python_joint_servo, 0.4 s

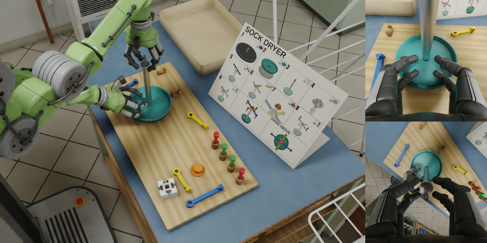R joints -28 2 83 21 130 135 -159, 506 27 244, 0 0 -100, 73 -69 0, 26, tips 18 -21 146, 18 21 146, -18 21 146, -18 -21 146. L joints -41 -26 23 91 124 62 -52, 468 27 65, 77 -1 -64, 0 -100 0, 31, tips 19 24 147, 18 -24 147, -18 -24 147, -18 24 146. Torso joints 845. Base. Camera 190 -810 1108, 29 53 -80, 88 -47 0
right.servo_j([-0.485, 0.038, 1.452, 0.361, 2.266, 2.354, -2.775])
right.gripper.move(0.026)
right.move_thumb(0.018, -0.021, 0.146)
right.move_index(0.018, 0.021, 0.146)
right.move_middle(-0.018, 0.021, 0.146)
right.move_ring(-0.018, -0.021, 0.146)
left.servo_j([-0.721, -0.456, 0.407, 1.593, 2.166, 1.087, -0.904])
left.gripper.move(0.031)
left.move_thumb(0.019, 0.024, 0.147)
left.move_index(0.018, -0.024, 0.147)
left.move_middle(-0.018, -0.024, 0.147)
left.move_ring(-0.018, 0.024, 0.146)
torso.move(0.845)
base.move(0.000, 0.000, 0.000)

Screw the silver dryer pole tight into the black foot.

right.servo_j([-0.482, 0.041, 1.443, 0.366, 2.271, 2.347, -2.765])
right.move_thumb(0.018, -0.021, 0.147)
left.servo_j([-0.721, -0.451, 0.400, 1.584, 2.164, 1.077, -0.892])
left.move_thumb(0.019, 0.023, 0.147)
left.move_index(0.018, -0.023, 0.146)
